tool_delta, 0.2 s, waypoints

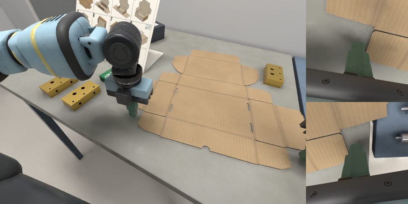R 364 342 146, 1 100 0, 95 -1 -31, 0. L -60 346 283, -1 100 -1, 95 0 -31, 0. Base. Head 19 47. Camera 374, 0 73 68, 100 0 0

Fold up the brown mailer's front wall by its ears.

R501498523500500500501 L501500523500500500501 B500500500 E500500
